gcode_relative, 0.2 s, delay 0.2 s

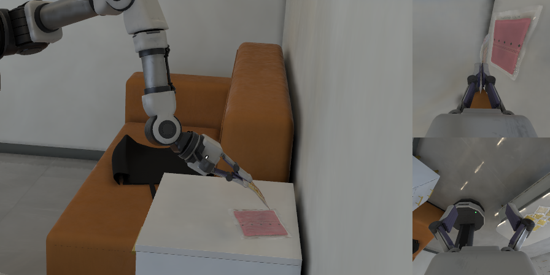R 680 -247 193, 0 0 -100, 0 -100 0, 96. L 650 486 99, 47 72 -51, -28 -43 -86, 1. Camera 1651 -519 643, -71 63 -30, 65 76 6

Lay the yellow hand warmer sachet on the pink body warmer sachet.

T2 G91 G1 X11.4 Y7.0 Z-4.2 A0.1 B0.1 C0.9 S0.0
